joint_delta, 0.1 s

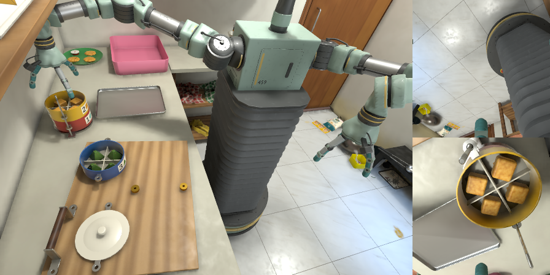R joints 59 124 -84 60 -95 98 -131, -22 -800 218, 0 0 -100, -81 -58 0, 142, tips 0 -91 141, 79 46 142, -79 46 141. L joints 101 32 -89 112 -116 114 -47, 438 114 237, 0 0 -100, 0 -100 0, 142, tips 0 82 147, 71 -41 147, -71 -41 147. Torso joints 365. Base. Camera 823 -444 732, -70 20 -69, 18 98 10

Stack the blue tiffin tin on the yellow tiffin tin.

R504510522632488465652500t500499500i499500500m500500500 L501500500499501500500500 B500500500
